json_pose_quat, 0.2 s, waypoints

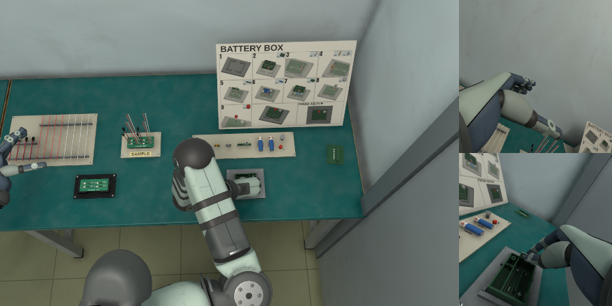R 388 -369 55, 34 -37 -87, -36 -90 24, 0, tips 12 35 105, 14 45 106, 5 37 55, -8 35 49. L 525 149 388, 29 -95 -9, -95 -28 -13, 81, tips 13 10 103, 18 -89 104, 3 -89 105, -11 -90 102. Base. Camera -4 -146 1279, 38 -14 -92, -33 -94 0
{"right": {"position": [0.388, -0.369, 0.055], "rotation": [0.159, 0.953, -0.156, 0.206], "gripper": 0.000, "thumb": [0.012, 0.035, 0.105], "index": [0.014, 0.045, 0.106], "middle": [0.005, 0.037, 0.055], "ring": [-0.008, 0.035, 0.049]}, "left": {"position": [0.525, 0.149, 0.388], "rotation": [0.362, 0.564, -0.477, 0.568], "gripper": 0.081, "thumb": [0.013, 0.010, 0.103], "index": [0.018, -0.089, 0.104], "middle": [0.003, -0.089, 0.105], "ring": [-0.011, -0.090, 0.102]}, "base": [0.000, 0.000, 0.000]}

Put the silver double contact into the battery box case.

{"right": {"position": [0.387, -0.369, 0.049], "rotation": [0.154, 0.946, -0.181, 0.221], "thumb": [0.014, 0.042, 0.103], "index": [0.015, 0.038, 0.104]}, "left": {"rotation": [0.362, 0.563, -0.478, 0.569]}}
